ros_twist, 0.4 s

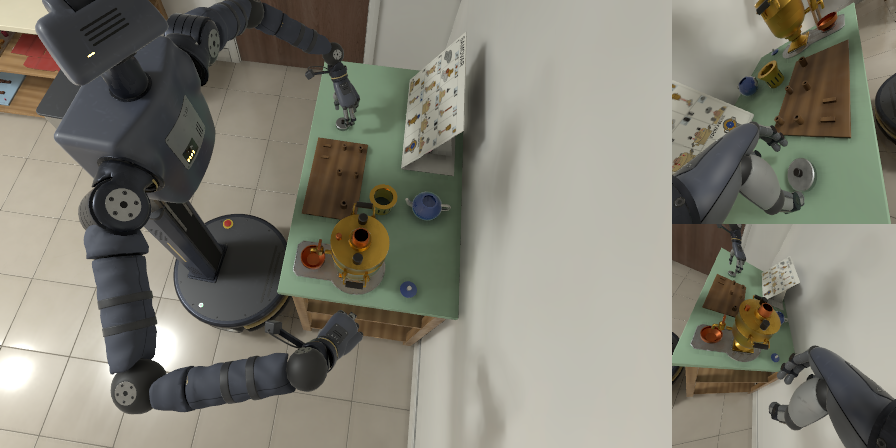R 524 -331 343, 0 0 -100, 46 89 0, 34, tips 15 22 125, 23 71 125, 7 71 126, -10 40 66, -21 39 59. L 392 496 63, 0 -1 -100, -65 76 -1, 69, tips 15 -5 124, 23 -89 125, 6 -89 125, -10 -40 66, -21 -39 59. Base. Camera 542 -484 1313, -7 40 -92, 98 19 1

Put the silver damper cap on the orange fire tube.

right_twist: {linear: {x: 0.000, y: 0.000, z: 0.000}, angular: {x: 0.00, y: 0.00, z: 0.00}}
right_gripper: {position: 0.033}
right_thumb: {thumb_x: 0.000, thumb_y: 0.000, thumb_z: 0.000}
right_index: {index_x: 0.000, index_y: 0.000, index_z: 0.000}
right_middle: {middle_x: 0.000, middle_y: 0.000, middle_z: 0.000}
right_ring: {ring_x: 0.000, ring_y: 0.000, ring_z: 0.000}
right_little: {little_x: 0.000, little_y: 0.000, little_z: 0.000}
left_twist: {linear: {x: 0.000, y: 0.006, z: -0.012}, angular: {x: 0.01, y: -0.01, z: 0.00}}
left_gripper: {position: 0.070}
left_thumb: {thumb_x: 0.000, thumb_y: 0.000, thumb_z: 0.000}
left_index: {index_x: 0.000, index_y: 0.000, index_z: 0.000}
left_middle: {middle_x: 0.000, middle_y: 0.000, middle_z: 0.000}
left_ring: {ring_x: 0.000, ring_y: 0.000, ring_z: 0.000}
left_little: {little_x: 0.000, little_y: 0.000, little_z: 0.000}
cmd_vel: {linear: {x: 0.000, y: 0.000}, angular: {z: 0.000}}
